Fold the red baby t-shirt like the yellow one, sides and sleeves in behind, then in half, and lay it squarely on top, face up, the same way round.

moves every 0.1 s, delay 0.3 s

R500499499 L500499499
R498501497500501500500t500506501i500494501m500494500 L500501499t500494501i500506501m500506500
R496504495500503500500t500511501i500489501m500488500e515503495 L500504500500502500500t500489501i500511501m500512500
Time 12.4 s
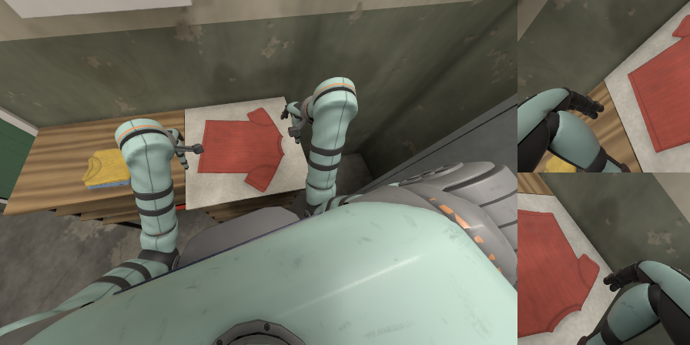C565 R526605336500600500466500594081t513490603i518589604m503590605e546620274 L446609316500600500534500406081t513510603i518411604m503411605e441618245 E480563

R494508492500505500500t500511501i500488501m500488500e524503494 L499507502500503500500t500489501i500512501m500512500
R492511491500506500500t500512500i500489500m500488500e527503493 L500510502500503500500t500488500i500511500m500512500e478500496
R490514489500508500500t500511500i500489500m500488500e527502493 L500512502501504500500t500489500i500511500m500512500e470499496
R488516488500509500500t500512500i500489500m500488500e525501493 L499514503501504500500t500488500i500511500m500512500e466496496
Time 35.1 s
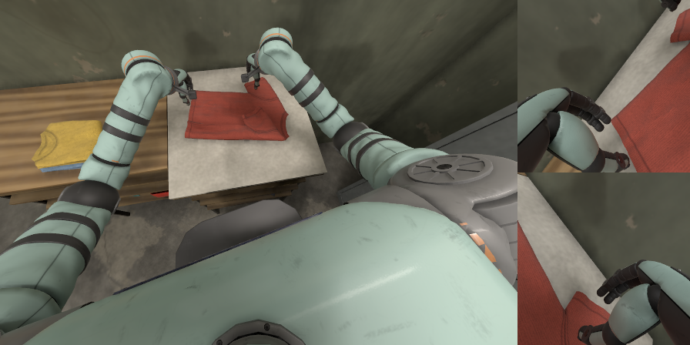C571 R502610373497600508466491594040t513513604i518566605m503566605e567597308 L449610354500600509500509400040t513487605i518434606m504435605e417594265 E480563

Re497507505 Le500507506
R500499498
L500500499
hold
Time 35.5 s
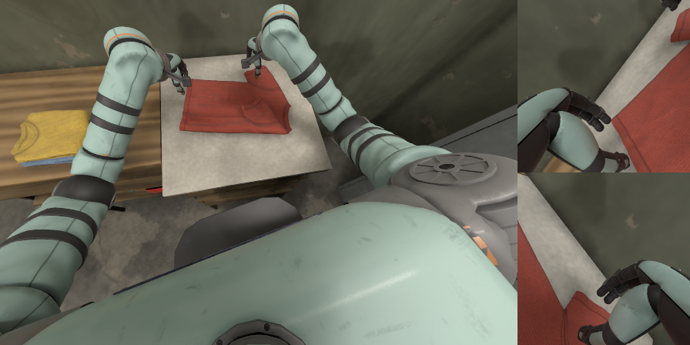C572 R503603370497600509466491594040t513513604i518566605m503566605e567596308 L451603351500600509499509400040t513487605i518434606m504435605e418592265 E480563

hold
hold
hold
R499499499e510490511
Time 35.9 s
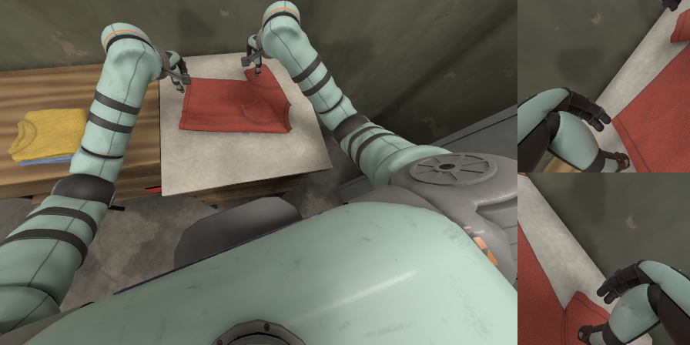C572 R503603370497600509466491594040t513513604i518566605m503566605e567596308 L451603352500600509499509400040t513487605i518434606m504435605e418592265 E480563

Re522477518
Re524469519
Re522465517
Re518466515
Re510476510
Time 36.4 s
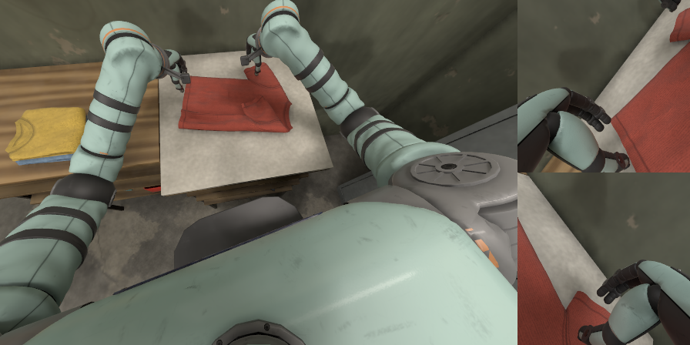C572 R503602369498600509466491594040t513513604i518566605m503566605e575586313 L451602351500600509499509400040t513487605i518434606m504435605e418592265 E480563

R500499499
hold
hold
hold
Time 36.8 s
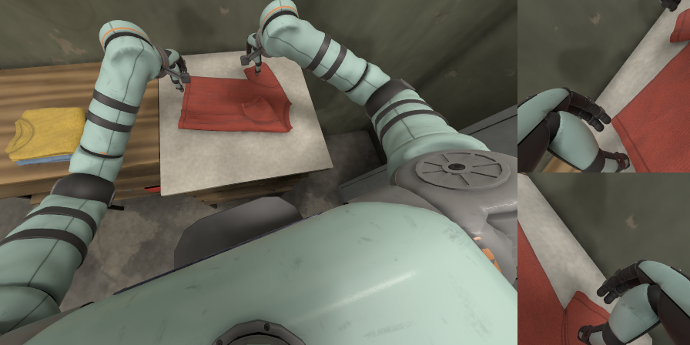C572 R503602369498600509466491594040t513513604i518566605m503566605e581576317 L451602351500600509499509400040t513487605i518434606m504435605e418592265 E480563

R501499502499499500500t500501500 L500499502499500500500t500498500i500501500m500501500
R501500505t500510499i500494500m500497500 L500500507t501490498i500506499m500503499
R501501508499499499500t500502500i500498500m500498500 L500501510499500500500t500496500i500503500m500502500
R502502510498499499500t500508499i500495499m500497499 L499502512498500500500t500493499i500504499m500503499
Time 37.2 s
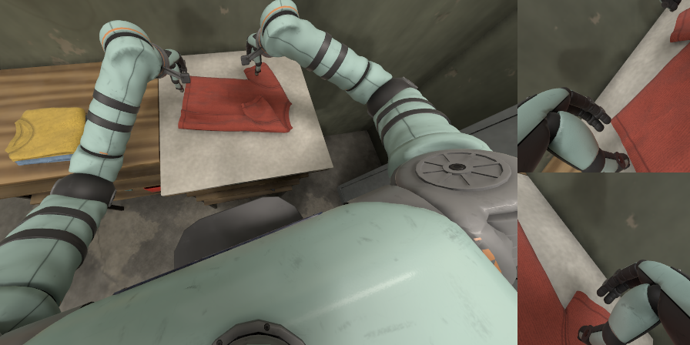C572 R503603370497600508465492593040t513513604i518566605m503566605e581576317 L451603352500600508499508400039t513487605i518435606m504435605e418592266 E480563

R502503511498498499500t501518495i500488497m500492498 L499503514498500500500t501486497i500510498m500506499
R502503511498498499500t500498500i500500501m500499500 L500503514498500500500t500502500i500501500m500501500
R502504511498498499500i500504501 L500504514498500500500i500498501
R502504511497497499500 L500504514497500500500t499509502
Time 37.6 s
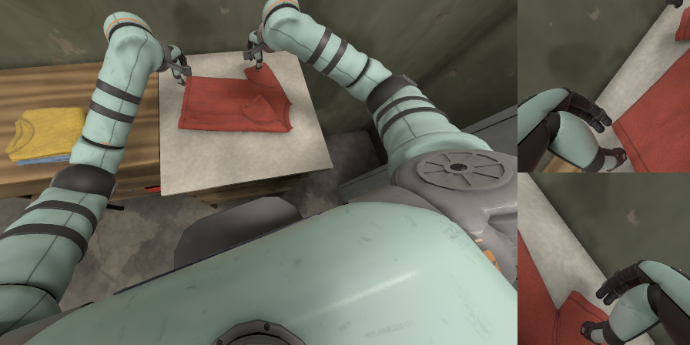C572 R504604374498600505463495593025t513523603i518559604m503562604e580575318 L451604357500600505499505400025t513477603i518441604m504439605e420588269 E480563

R502505510497497499500t500495501 L499505514497499500500
R501505510498498499500 L499505512497499500500i500499500
R501506508497497499500 L500506509497500500500
R501506505497497499500 L500506507498500500500
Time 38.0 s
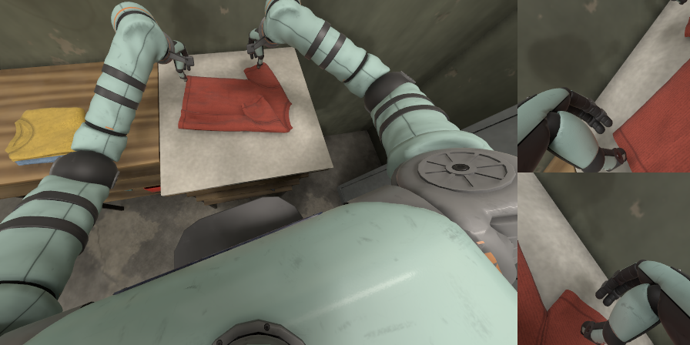C572 R505607380500600500460500591033t513517604i518562605m503562605e578574319 L451607364500600500500500400031t513482604i518439605m504438605e423583274 E480563

R501505503498498499500 L500505505499500500500
R500505502 L499506503499500500500
R500506501 L499506501
R500506501500499499500 L500505500499500500500
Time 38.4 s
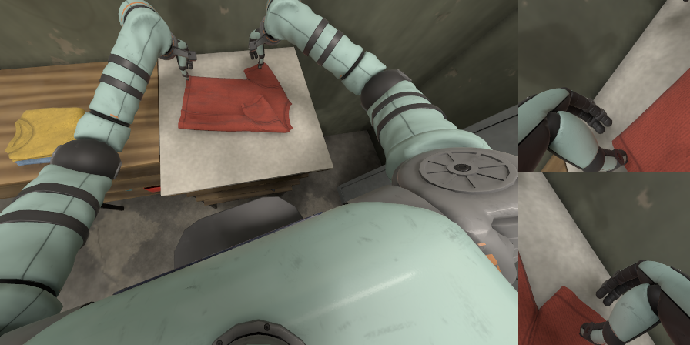C572 R506610383501600496456504590033t513516604i518563605m503562605e575574320 L451610368500600496500496400032t513483605i518439605m504438605e426580277 E480563

R500504500 L500504500
R500503500 L499504500
R500503499499500500500 L500503499
R499502499 L500502499
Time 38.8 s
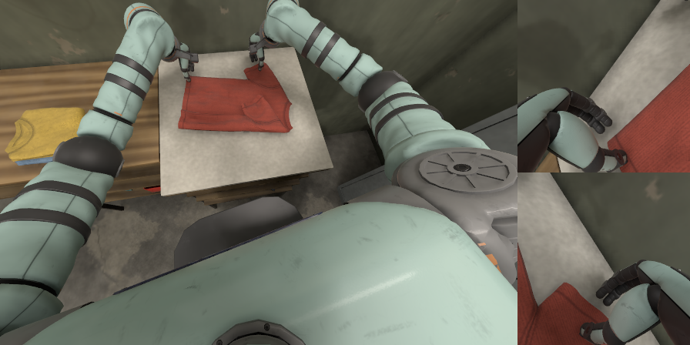C572 R506613384502600496455505589033t513516604i518563605m503562605e575575320 L451613369500600495500495400032t513483605i518439605m504438605e428579278 E480563

R499500499
L499499498
hold
hold
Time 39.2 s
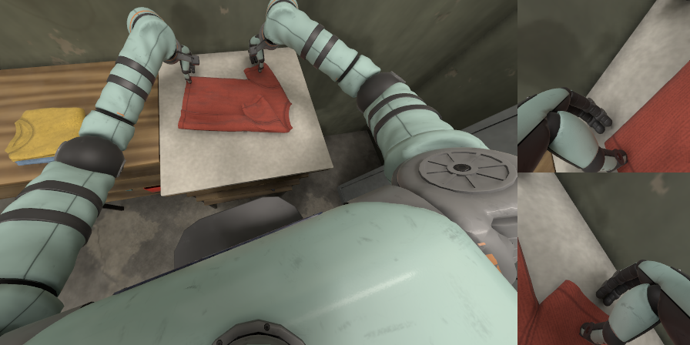C572 R506615384502600494455506589033t513516604i518563605m503562605e574576320 L451615369500600495500495400032t513483605i518439605m504438605e428579278 E480563

hold
hold
R499498498
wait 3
R499499498501500500500 L500499498
R499500498 L501500498
R500500498502500501500 L501500498
R500500499 L500501499
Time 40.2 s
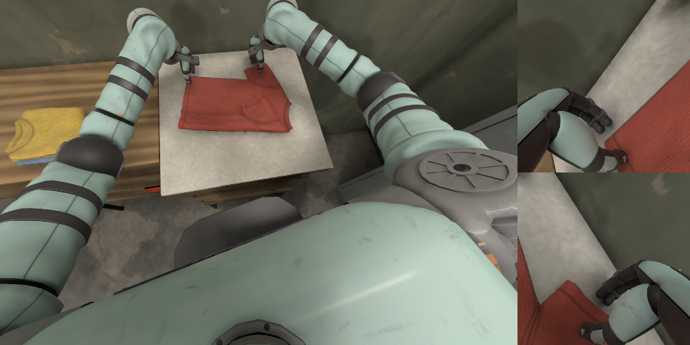C572 R506615384502600495455506589033t513516604i518563605m503562605e574576320 L451615369500600495500495400032t513483605i518439605m504438605e428580278 E480563

R500501499501500501500 L500501499
R500501498501500501500 L501500498501500500500
hold
hold
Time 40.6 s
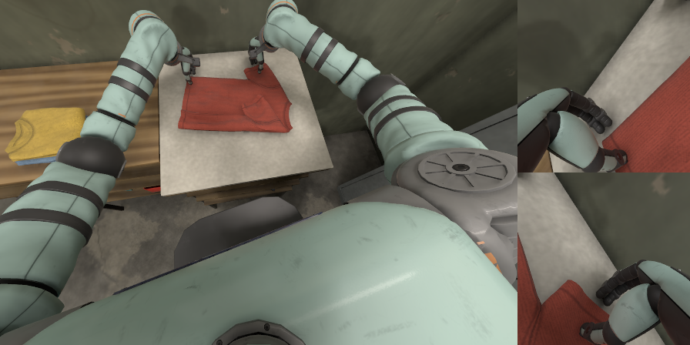C572 R506616384501600497455503589033t513516604i518563605m503562605e575577319 L451616369500600495500495400032t513483605i518439605m504438605e428580278 E480563

hold
Li500499500
hold
Rt500503500i500498500m500498500 Lt500496499i500502500m500502500
Rt500505500i500496500m500496500 L500500497t500494500i500504500m500504500
R501499497i500496500m500496500 L500500496m500504500
R501499496t500504500i500496500m500496500 L499500496t500496500i500504500m500504500
